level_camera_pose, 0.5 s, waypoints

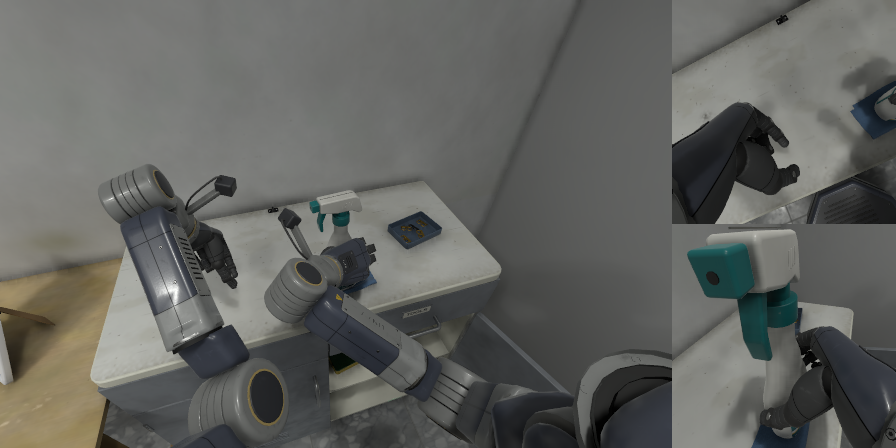R 7 480 437, -18 74 65, 92 -10 38, 75, tips 15 1 125, 21 88 126, 3 94 126, -13 90 122, -27 89 109. L -199 469 368, 38 87 -31, 26 -42 -87, 14, tips 15 -26 124, 15 -68 126, 6 -44 74, -10 -40 66, -22 -39 60. Camera 572, 0 67 74, 100 0 0
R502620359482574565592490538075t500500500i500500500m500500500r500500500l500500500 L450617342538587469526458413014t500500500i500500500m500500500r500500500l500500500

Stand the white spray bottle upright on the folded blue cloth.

R502621359482574564592490538061t501531499i498485499m502488499r501495500
